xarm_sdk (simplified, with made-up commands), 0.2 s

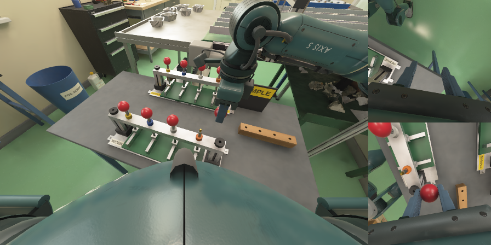R 350 -109 213, 0 0 -100, 94 -35 0, 35. L 241 473 231, 0 0 -100, 0 100 0, 54. Base. Head 0 52. Camera 105 0 478, 62 0 -78, 0 -100 0
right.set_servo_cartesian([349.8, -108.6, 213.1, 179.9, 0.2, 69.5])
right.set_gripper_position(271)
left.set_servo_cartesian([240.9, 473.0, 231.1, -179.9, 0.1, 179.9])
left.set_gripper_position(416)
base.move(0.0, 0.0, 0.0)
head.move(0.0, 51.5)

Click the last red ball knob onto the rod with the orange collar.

right.set_servo_cartesian([323.8, -64.7, 216.1, 180.3, 0.0, 69.6])
right.set_gripper_position(2)
left.set_servo_cartesian([240.9, 472.9, 231.3, -179.9, 0.2, 179.9])
base.move(0.1, 0.2, 0.0)
